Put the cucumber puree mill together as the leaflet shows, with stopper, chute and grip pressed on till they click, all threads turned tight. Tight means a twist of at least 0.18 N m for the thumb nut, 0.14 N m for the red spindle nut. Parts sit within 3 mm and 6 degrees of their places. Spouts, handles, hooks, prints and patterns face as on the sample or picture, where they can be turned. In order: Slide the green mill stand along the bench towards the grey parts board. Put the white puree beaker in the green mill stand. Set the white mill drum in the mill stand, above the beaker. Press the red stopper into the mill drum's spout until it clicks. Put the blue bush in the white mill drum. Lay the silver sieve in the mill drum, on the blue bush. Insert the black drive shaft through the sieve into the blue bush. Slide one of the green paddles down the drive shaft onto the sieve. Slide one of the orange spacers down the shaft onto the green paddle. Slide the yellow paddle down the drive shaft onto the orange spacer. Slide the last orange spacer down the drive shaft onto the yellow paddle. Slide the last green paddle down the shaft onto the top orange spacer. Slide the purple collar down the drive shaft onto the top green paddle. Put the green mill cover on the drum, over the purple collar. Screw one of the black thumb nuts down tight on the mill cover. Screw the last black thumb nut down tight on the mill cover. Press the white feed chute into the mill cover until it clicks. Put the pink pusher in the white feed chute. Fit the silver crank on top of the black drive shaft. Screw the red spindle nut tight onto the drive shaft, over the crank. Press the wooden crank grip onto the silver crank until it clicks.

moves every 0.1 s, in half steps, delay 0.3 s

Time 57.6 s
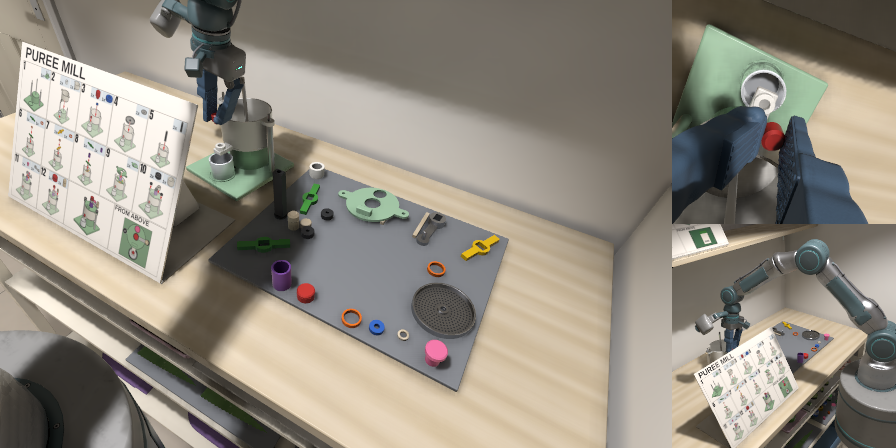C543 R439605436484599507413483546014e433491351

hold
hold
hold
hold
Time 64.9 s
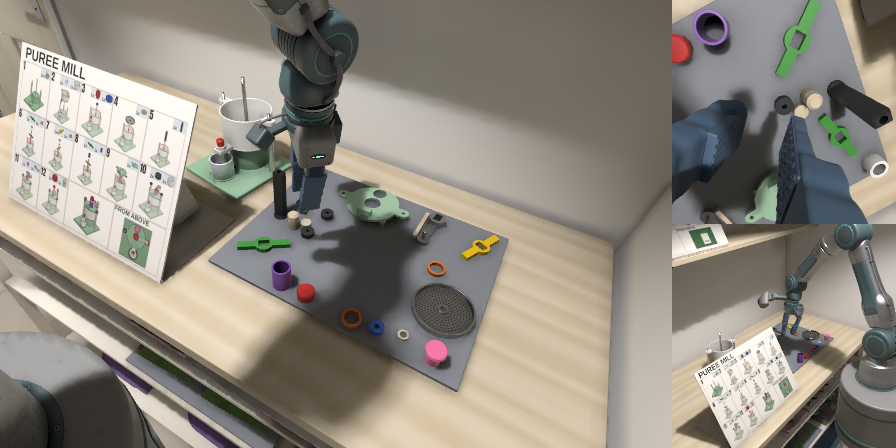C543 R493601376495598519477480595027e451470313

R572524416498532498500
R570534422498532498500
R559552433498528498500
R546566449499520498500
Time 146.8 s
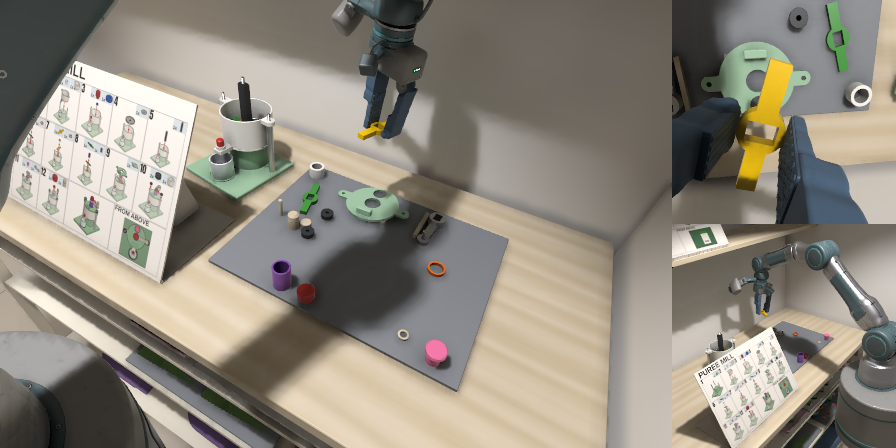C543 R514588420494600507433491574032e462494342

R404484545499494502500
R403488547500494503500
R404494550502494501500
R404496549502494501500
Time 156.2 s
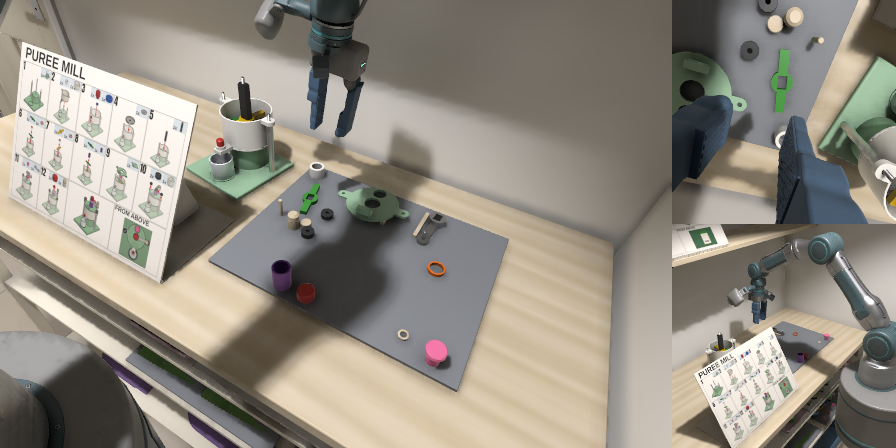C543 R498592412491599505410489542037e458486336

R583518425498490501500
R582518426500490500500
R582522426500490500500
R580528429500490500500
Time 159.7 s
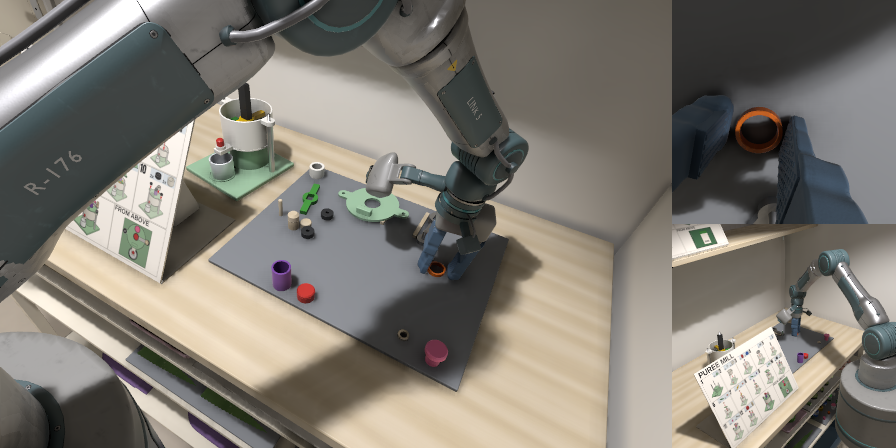C543 R545634372488599503403488522037e491510329

hold
hold
R496490499
R494478500
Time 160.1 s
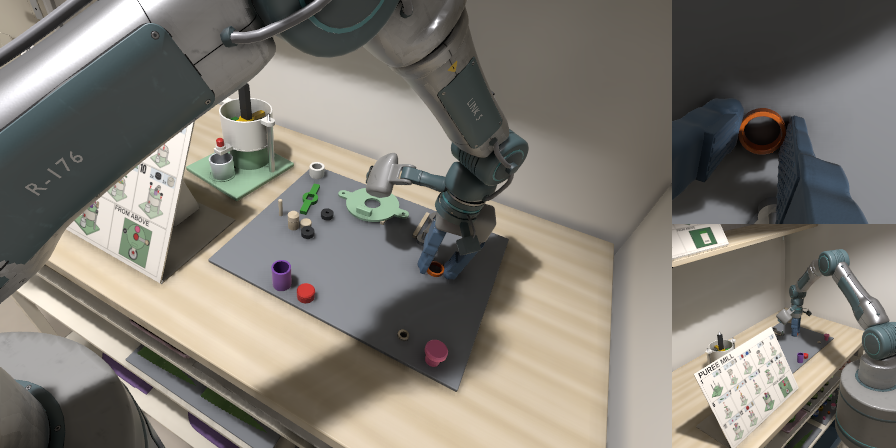C543 R545635372488599503403488522030e492510329

R489458506500498500500
R479446513500494500500
R459438529500486500500
R441434544500480500500
R428430554500476500500
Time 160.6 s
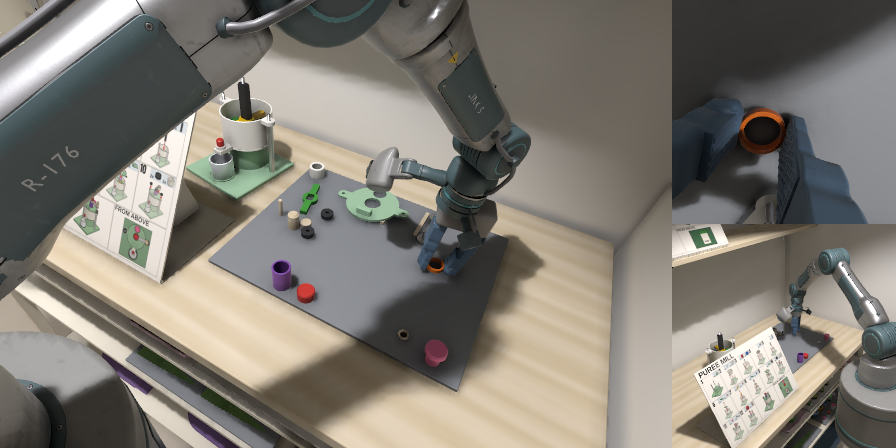C543 R544629374488599503403488521030e489505328

R427428555500476500500
R427428553500476502500
R427428555500476502500
R427428555500476500500
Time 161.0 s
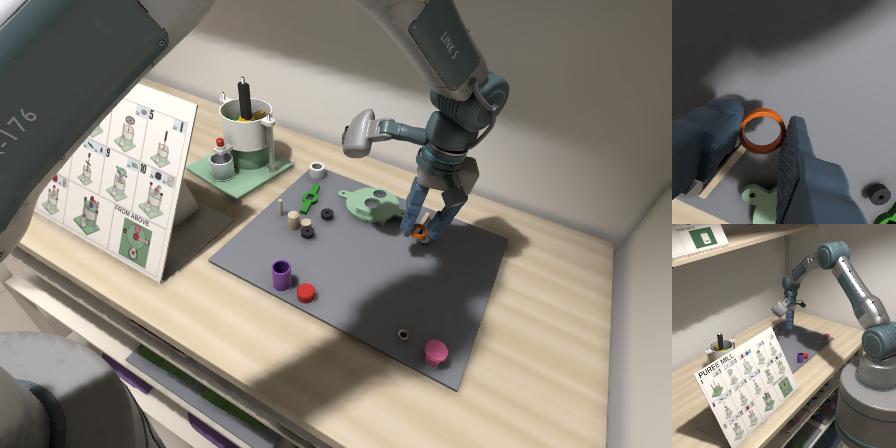C543 R532616383488599501401488506030e478496331

R425428556500476500500
R424432557500474502500
R422440559500474502500
R420446561500474500500
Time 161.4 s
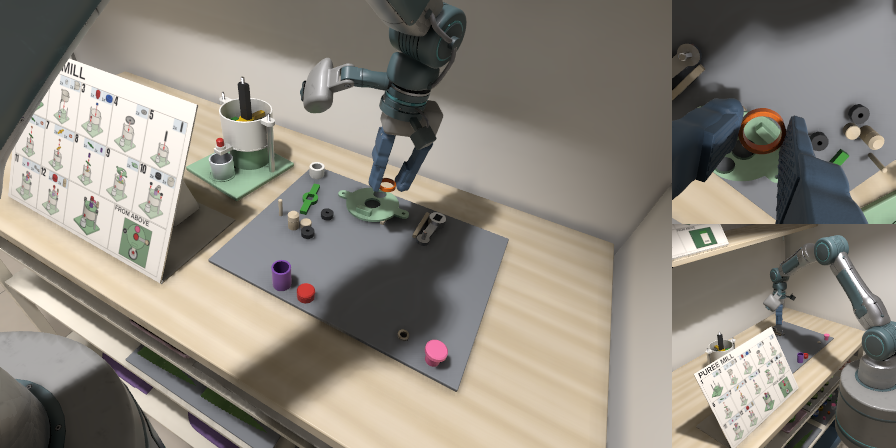C543 R517601395488599499401488488030e467489334

R417452563500472500500
R415460563500470502500
R414468565500470502500
R413476568500470500500
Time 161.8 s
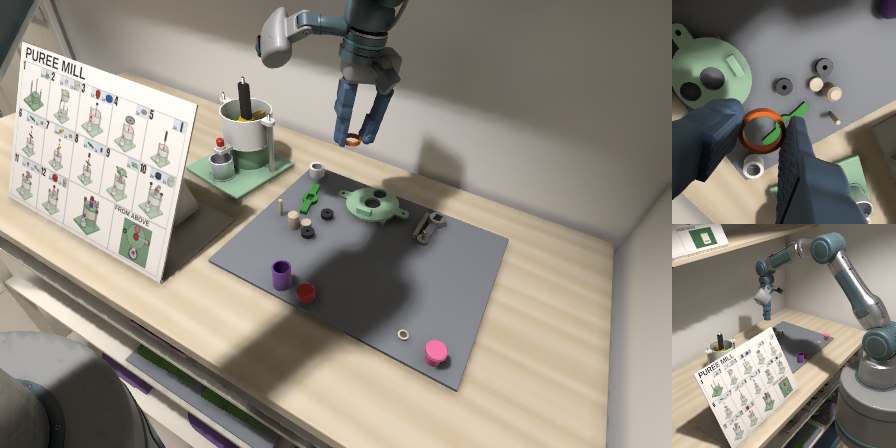C543 R500588408489599496406488469030e457487338

R411484568502470501500
R410490568502470501500
R409494569502470501500
R410498568499470502500
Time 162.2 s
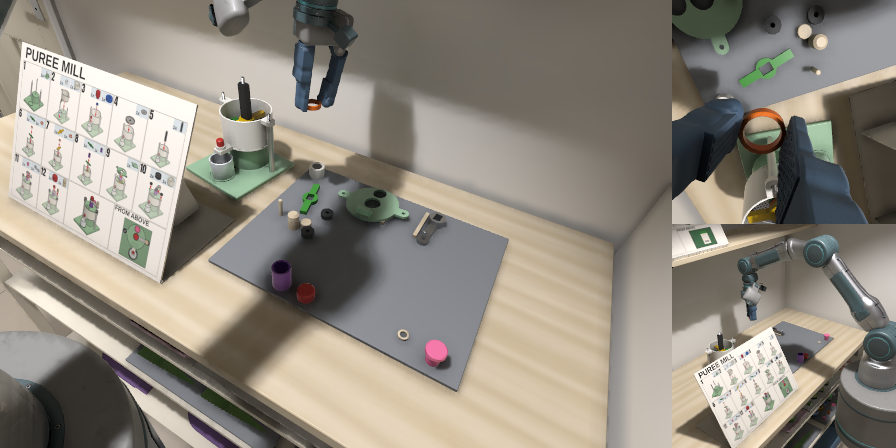C543 R482582423490599493415488449030e449489345

R414498565499470502500
R423498560502474501500
R435498548502478501500
R458504529501486501500
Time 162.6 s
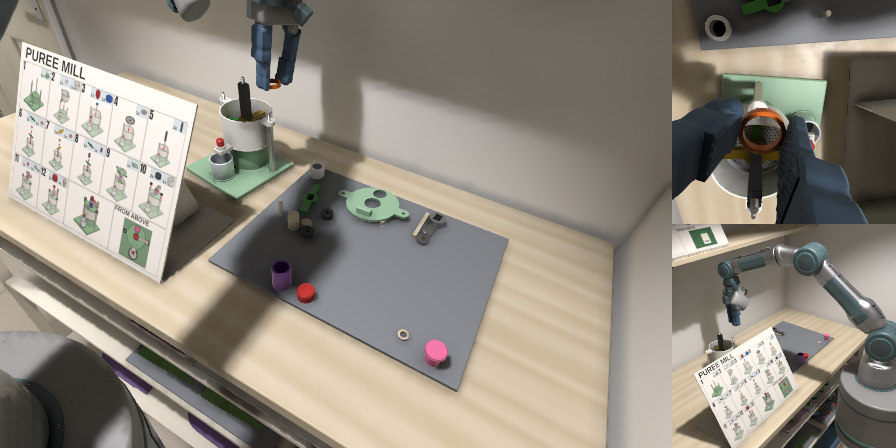C543 R463582438491599490429487431030e440497356

R482512513501492501500
R496508501
hold
R500496497
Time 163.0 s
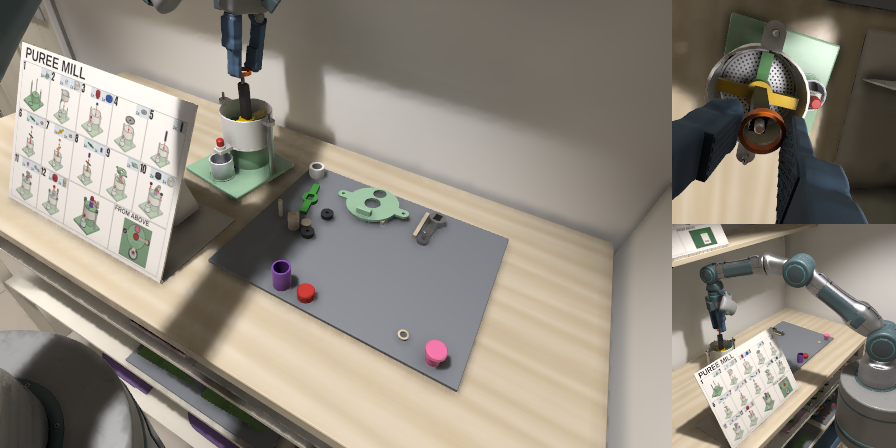C543 R451583447492599489439487422030e436504362

hold
hold
hold
R503498494
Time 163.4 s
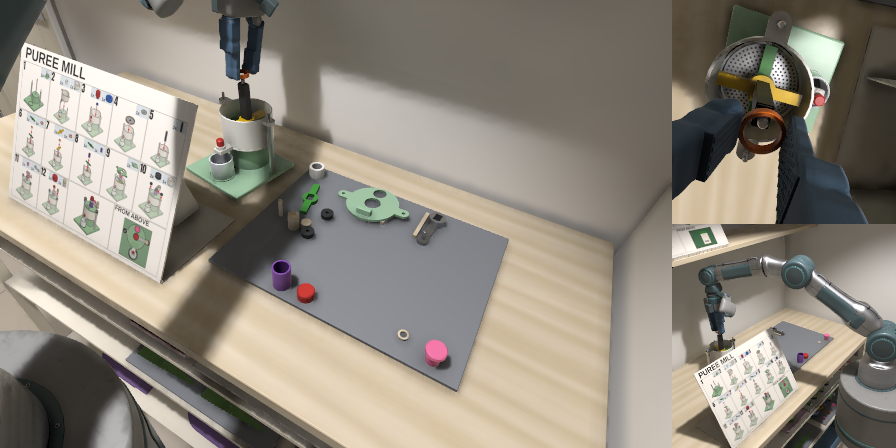C543 R450584448492599490440487421030e436504362

R504498493
hold
hold
hold
hold
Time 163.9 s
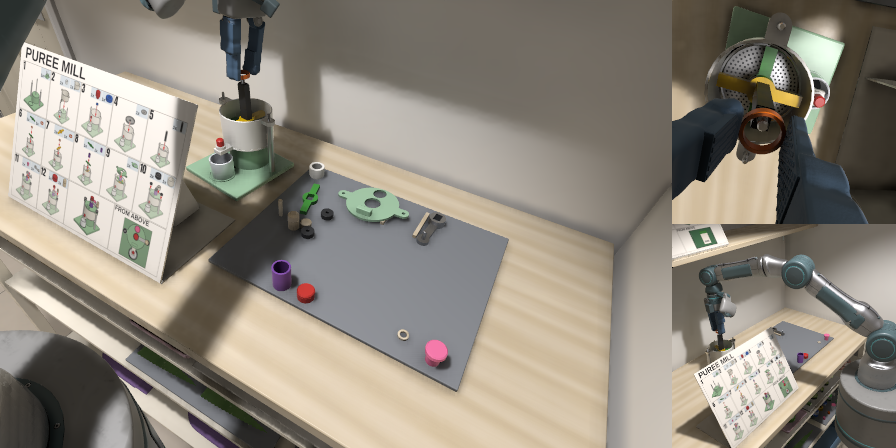C543 R451584447492599490440487421030e436504361

R501502496
R501506496
R501508496
R499508496
R499508496
R500506497
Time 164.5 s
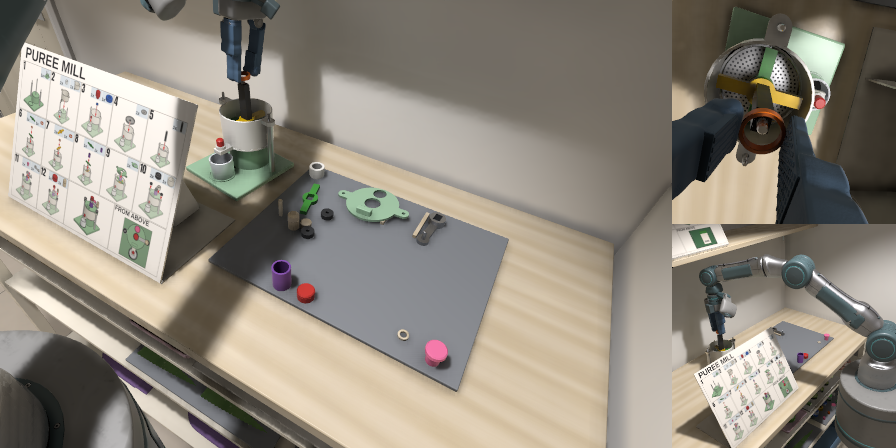C543 R451585447492599490440487421030e437504362

R501506496
R501508496
R501508496
R500504497
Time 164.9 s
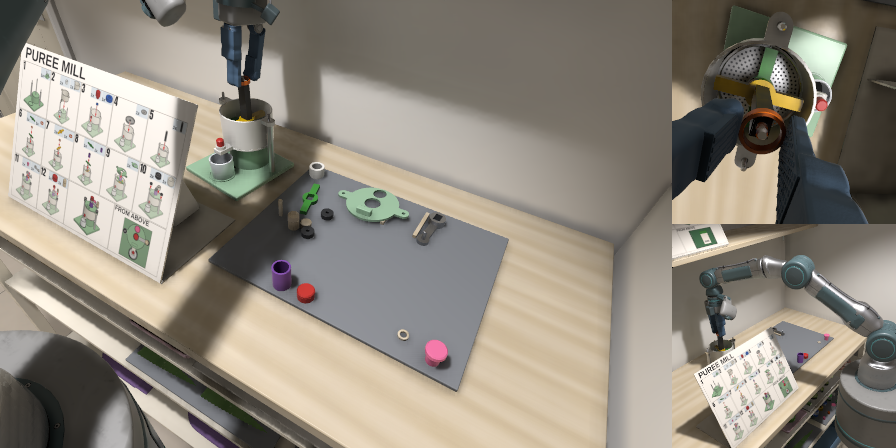C543 R451587447492599490440487421030e437504362

R500500497
hold
hold
R501510496501500499500
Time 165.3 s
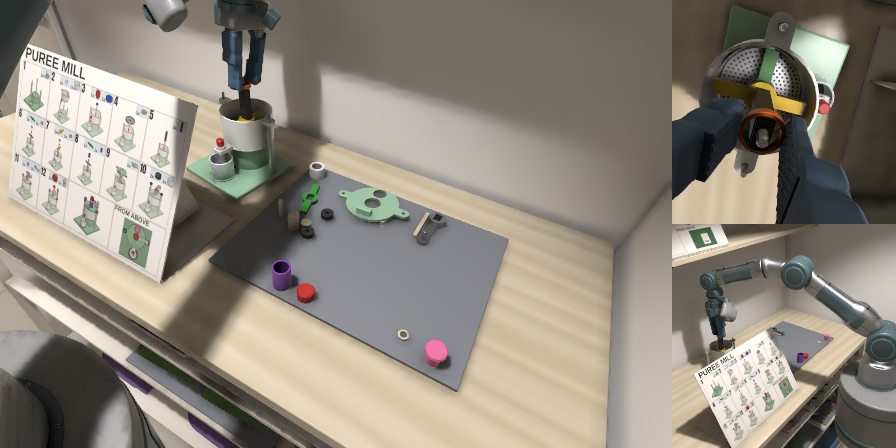C543 R451589447492599490440487421030e437505362

R501524496
R500542497503500497500
R500556497
R502558496503500497500
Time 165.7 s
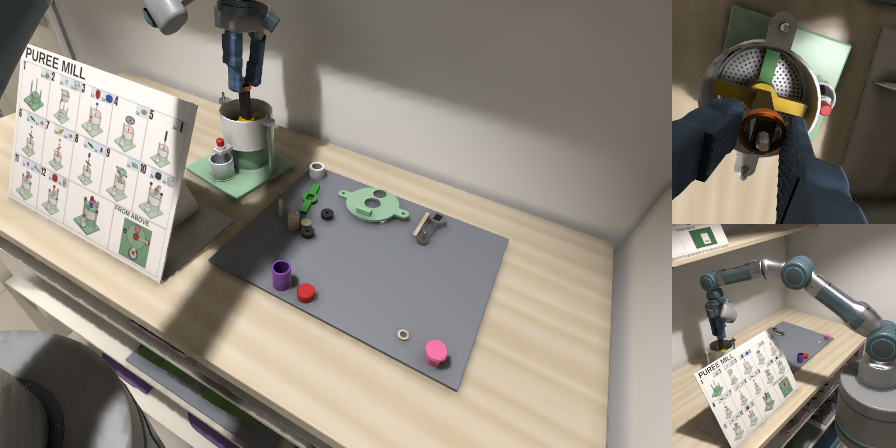C543 R451592447492599490440488421030e437505362

R502550496504500499500
R500534497504500499500
R500520497501500499506
R500506497
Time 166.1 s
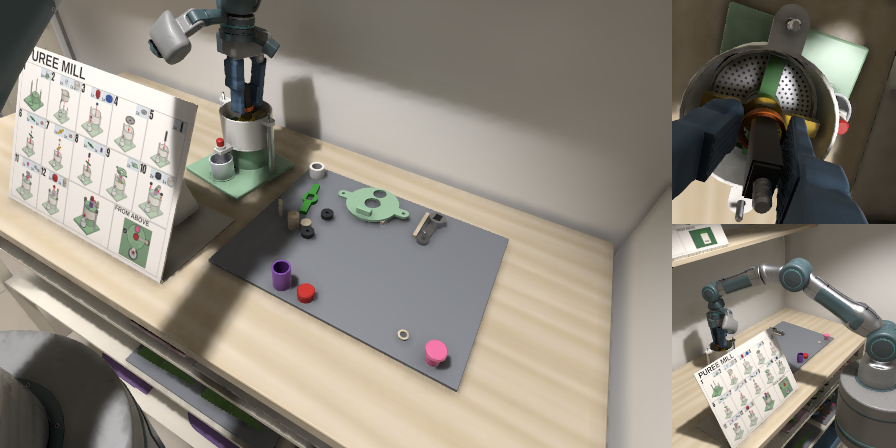C543 R451604447494600492439490421030e436507364

hold
hold
hold
hold
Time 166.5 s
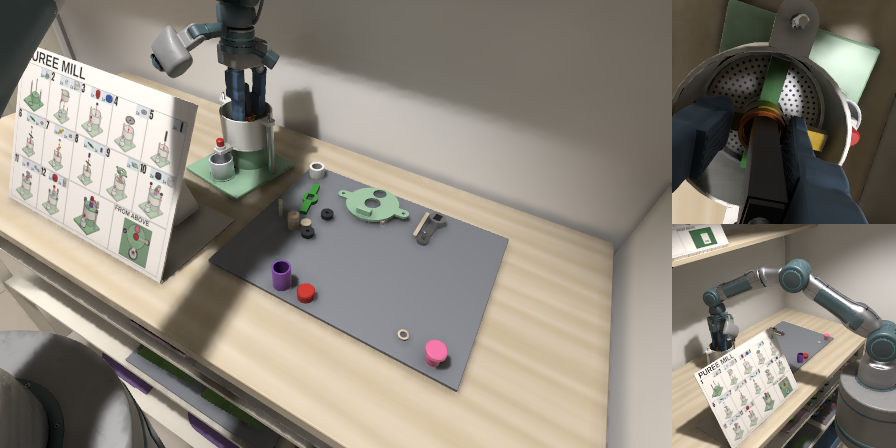C543 R451607447495600493439491421036e436508364

R500488494
R499474493
R499446496
R499424496
R500412497
R503418495500502500503
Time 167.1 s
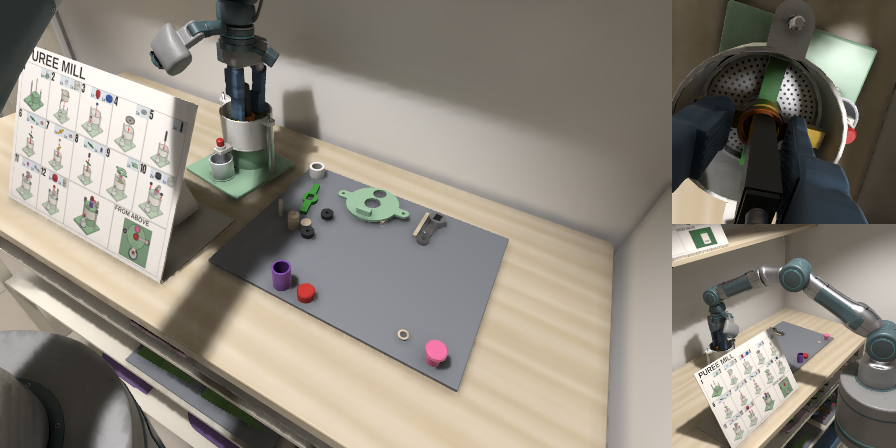C543 R451604447495600492439491421036e436505363

R512446487500510500500
R524478476500518500500
R542506457500532500500
R557522441500546500500
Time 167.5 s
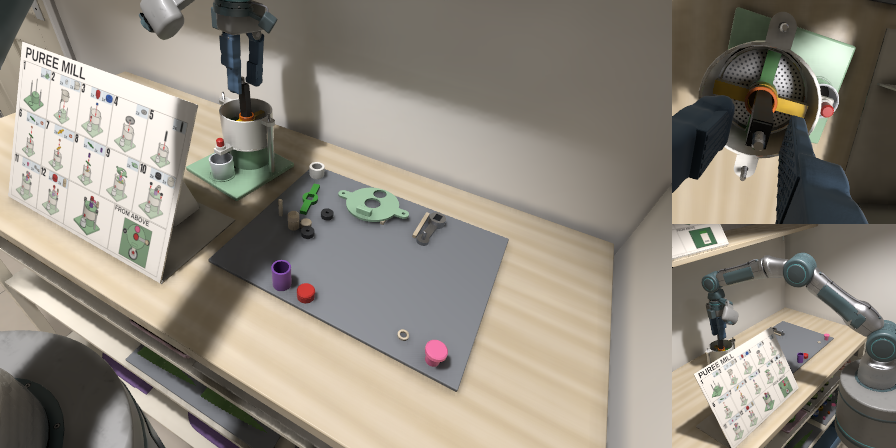C543 R451587446495600493438491422039e436500359

R570532431502556501500
R575536428502560501500
R575544429500560500500
R571552431500556500500
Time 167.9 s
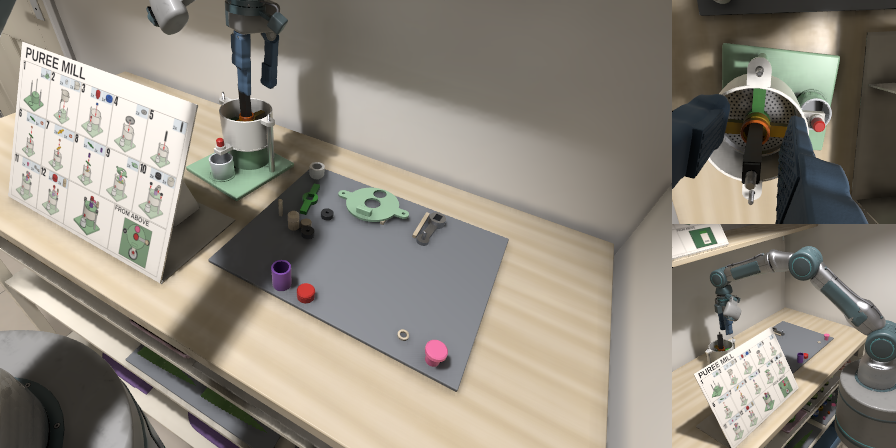C543 R461589437493600495419491441039e441493352

R563562438500550500500
R553570448500542500500
R539580463500532500500
R526582472500522500500
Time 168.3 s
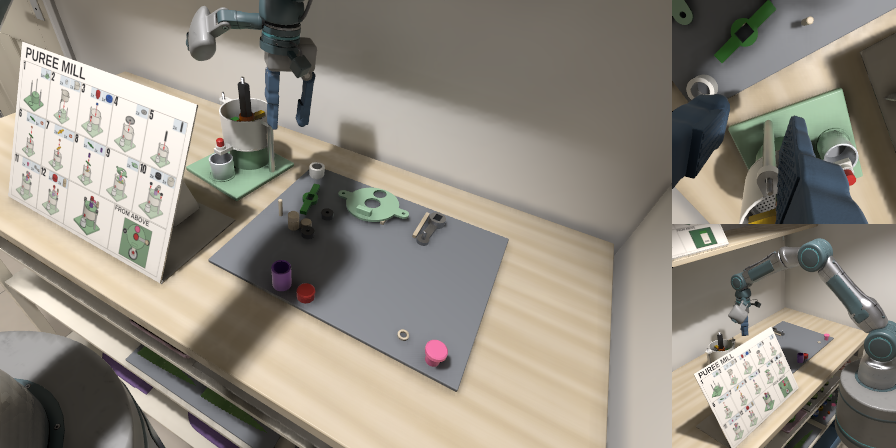C543 R477600423491600499402491481039e449490346

R517582481500514498500
R509578489500508498500
R503562494
R502538498
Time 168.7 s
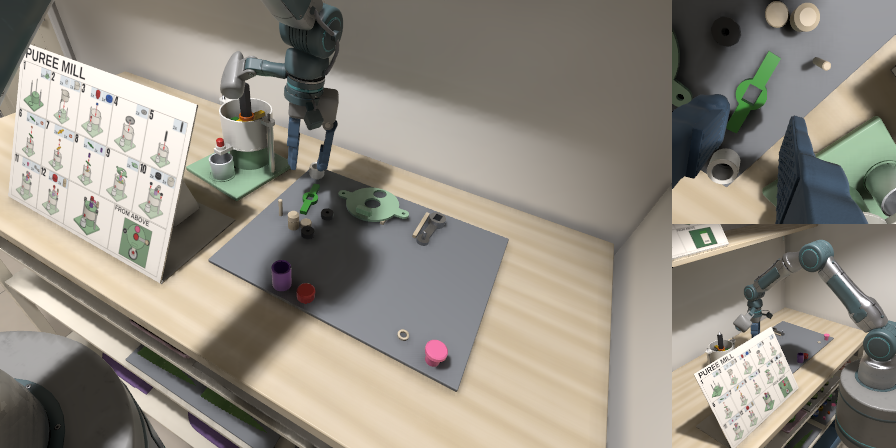C543 R484617415490600500401490502039e455496348

R500514498
R498502498
hold
hold
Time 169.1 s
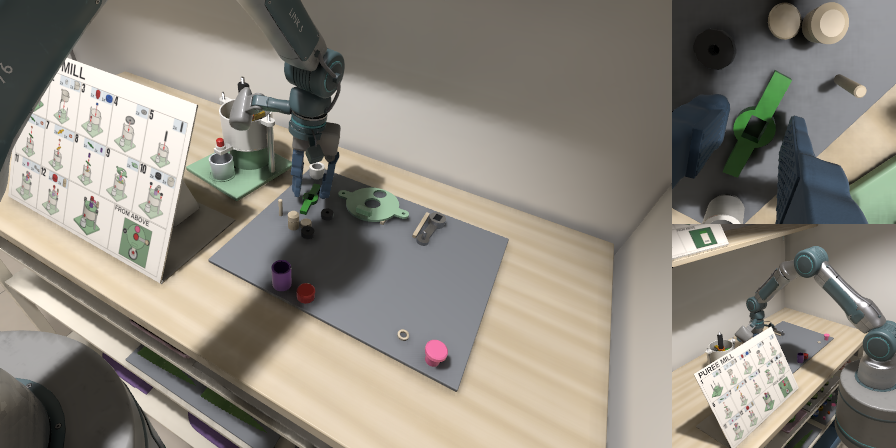C543 R485629415491600500401491505039e458501351

hold
hold
hold
R498498500
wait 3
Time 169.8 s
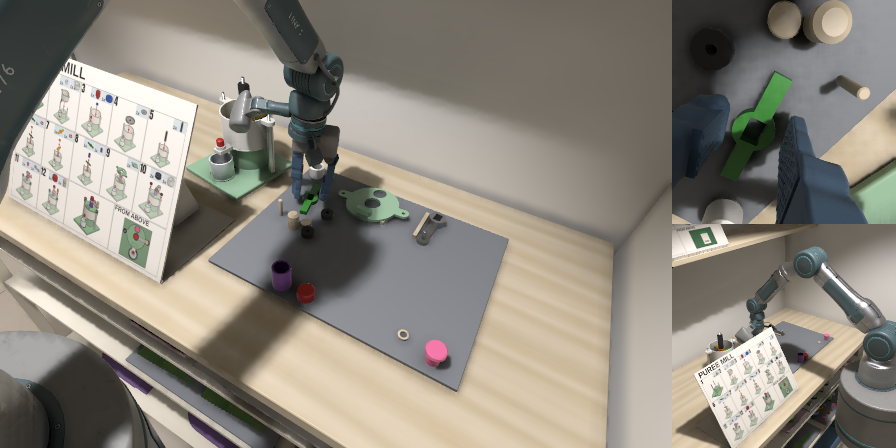C543 R485630415491600500401491505039e457501352

R501504496
R501514496
R502520498
R502520498
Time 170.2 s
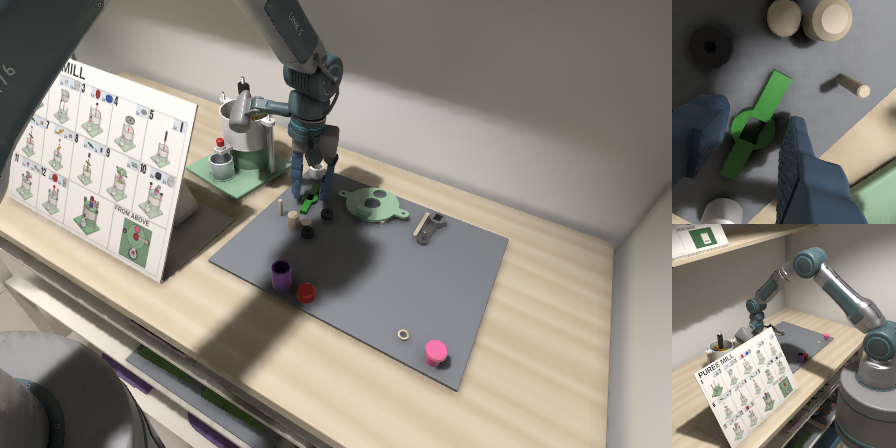C543 R485630415491600500401491505039e458501352

R502516498
R500510498
hold
hold
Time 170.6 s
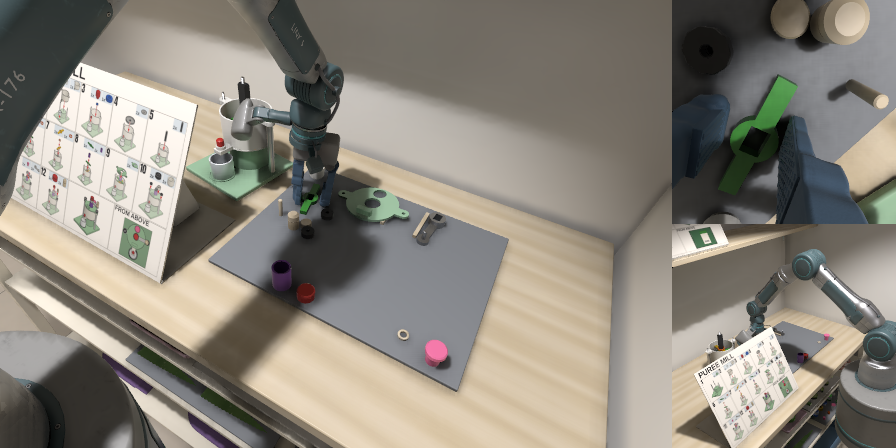C543 R486635415491600500401491505039e459504353

hold
R498504498502500502495
hold
hold
R498504498
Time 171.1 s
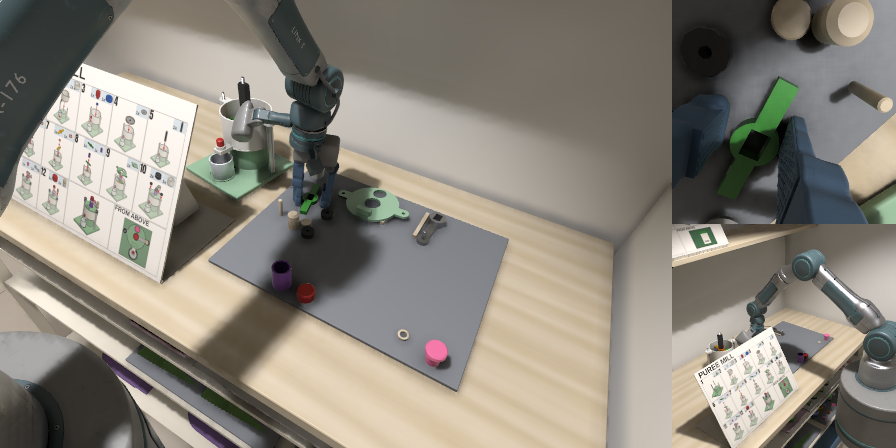C543 R486635415491600500401491505039e459504353

R498504498500500500495
hold
hold
hold
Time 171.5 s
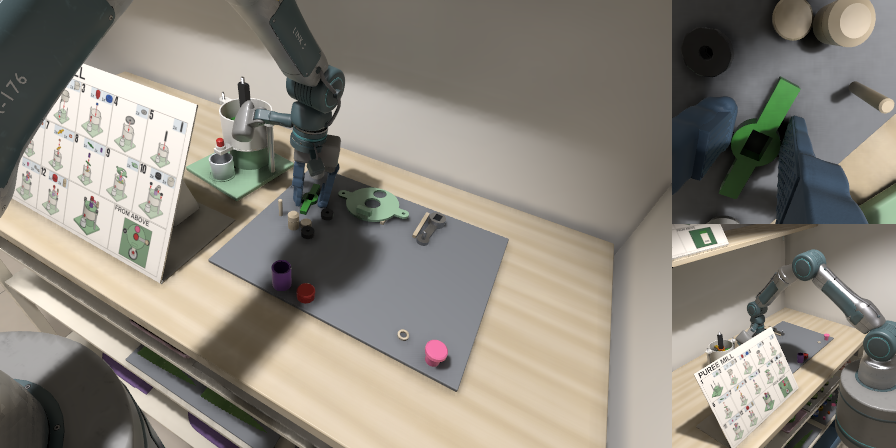C543 R486635415491600500401491505033e459504353

R498492498
R498478498
R498456498
R498438496
R499418496
R500400498
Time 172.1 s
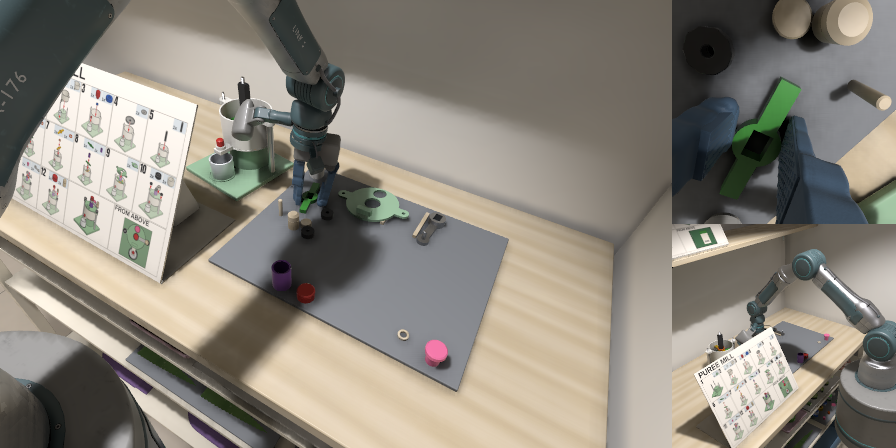C543 R486632415491600501401491505033e458501352

R498388500
R496388501498496500500
R489390507498488500500
R478396517500480500500
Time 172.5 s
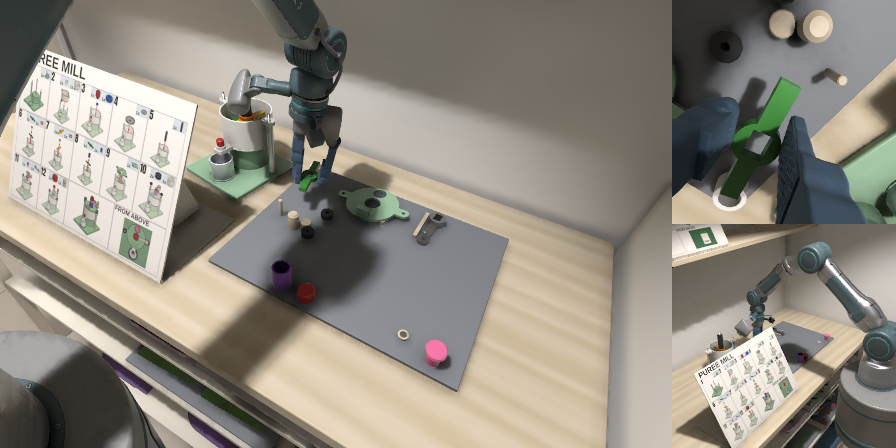C543 R486614415491600501401491505033e454491345

R461410534500462500500
R444430551498444500500
R431454563498430500500
R422474571500424500500
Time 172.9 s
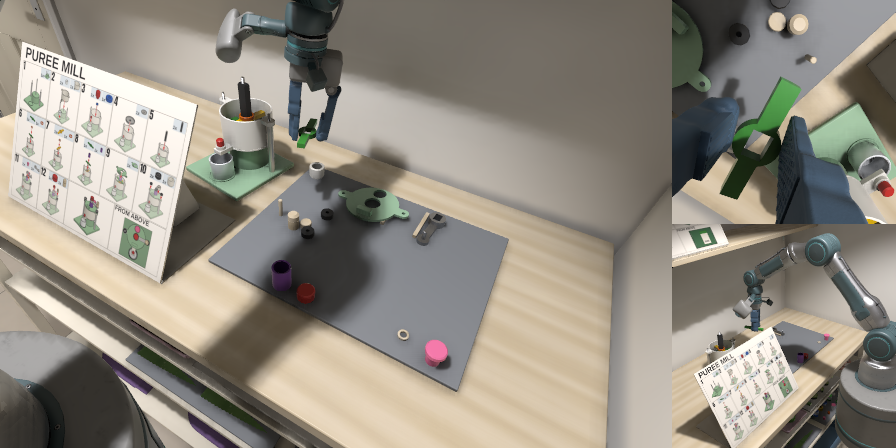C543 R482591418491600500401491493033e449485341

R420484572500420500500
R423490570500422500500
R433494561500432500500
R446498548501446501500
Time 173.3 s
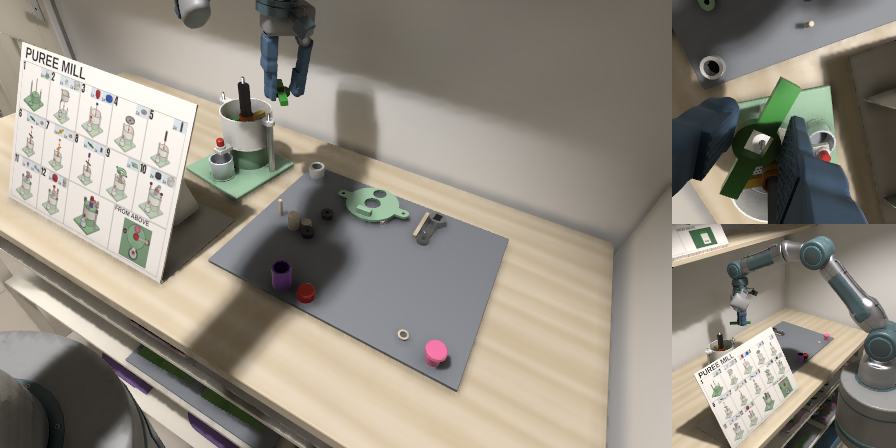C543 R468583432493600495417491445033e442491350

R467506529501466502500
R485512513501482502500
hold
R499500498
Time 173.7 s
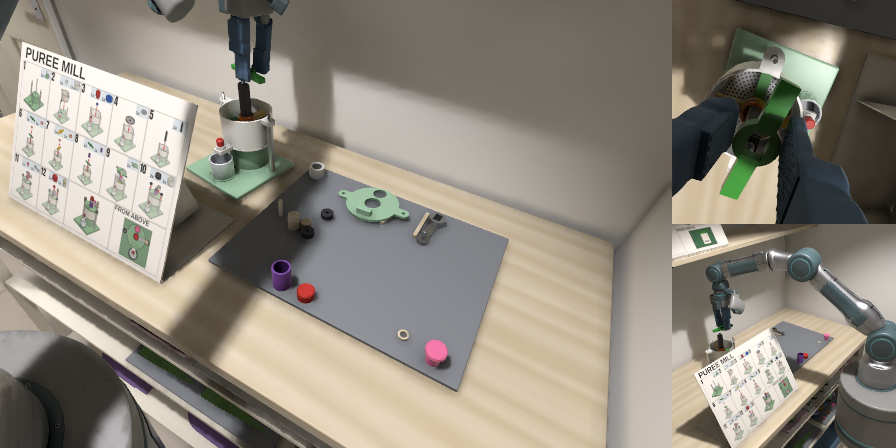C543 R454582444495600492451490413033e436499358

hold
hold
hold
R502502496
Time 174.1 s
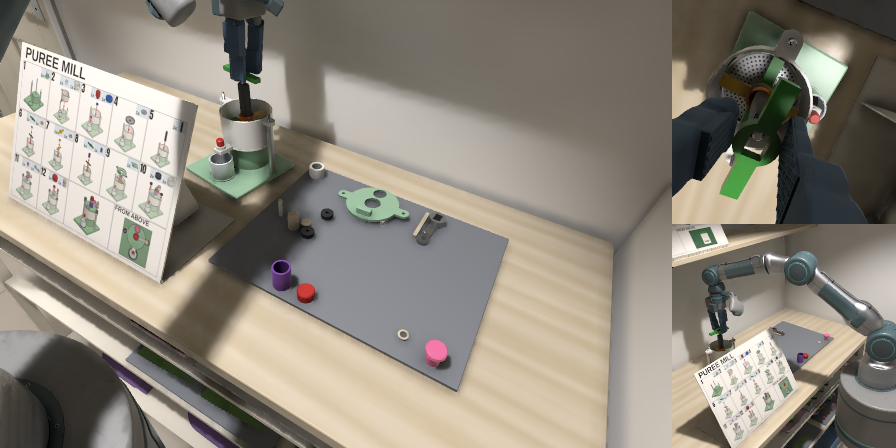C543 R453584446495600492455490411033e436500359

R501506495
R501508495
R501506497
R501506497
R501508497
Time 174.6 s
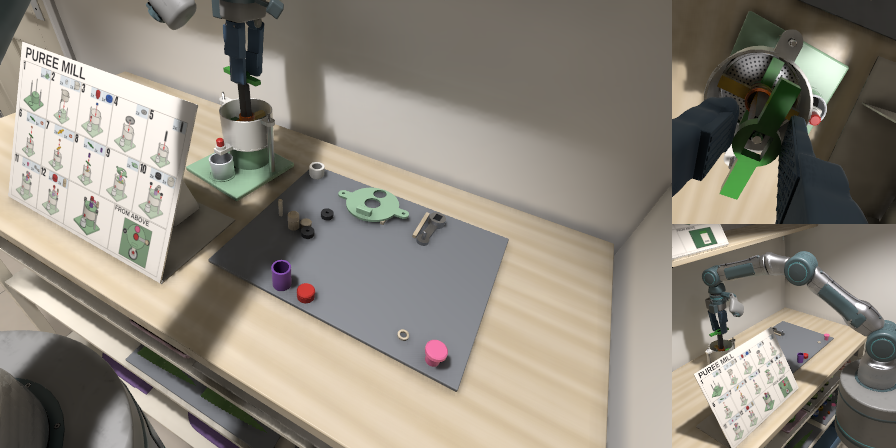C543 R453585445495600492455490411033e436500359

R500508496
R500508496
R501506497
R501508497
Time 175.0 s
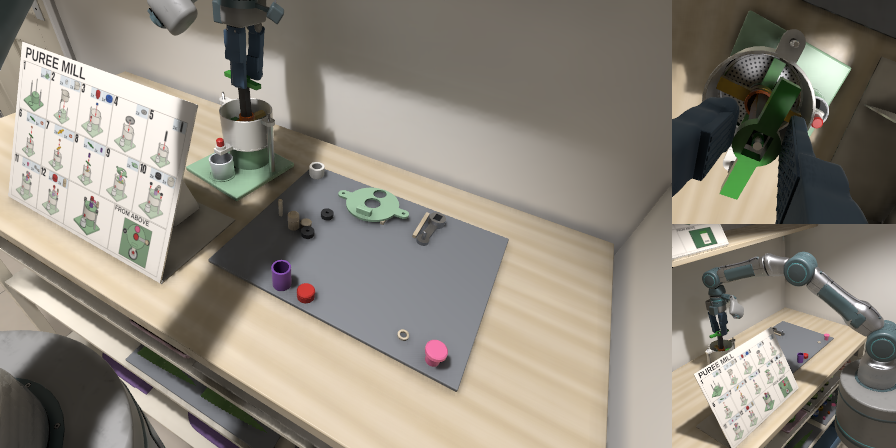C543 R453588445495600491455490411033e436501360

hold
hold
hold
hold
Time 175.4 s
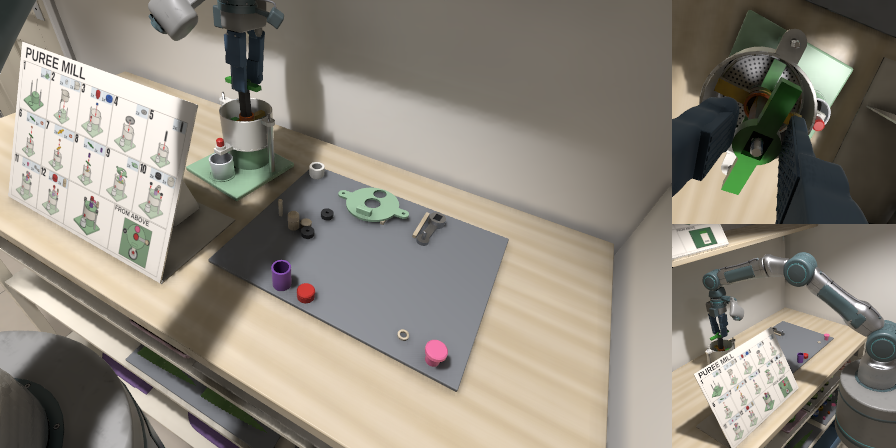C543 R453590446495600491455490411033e436502360

hold
R501496495
hold
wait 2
R501508497
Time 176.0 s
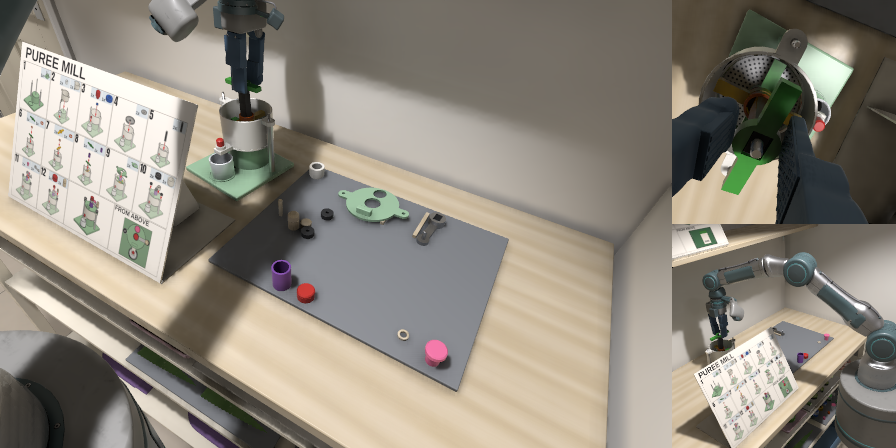C543 R453589445495600492455490411033e436501360

R501520497502500499500
R501538497
R501550497503498498500
R501552497
